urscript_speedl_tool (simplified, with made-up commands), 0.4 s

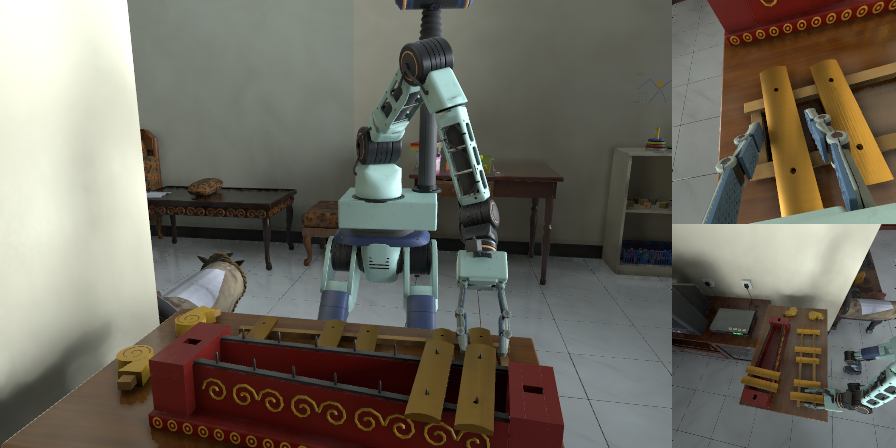R 272 450 892, -12 72 -68, -98 0 18, 58. Base. Camera 1202, 0 23 97, 100 1 0

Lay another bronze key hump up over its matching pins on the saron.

speedl(in_tool([0.000, 0.000, 0.000, 0.00, 0.00, 0.00]), a=5)
rq_move(219)
set_base([0.000, 0.000, 0.000])
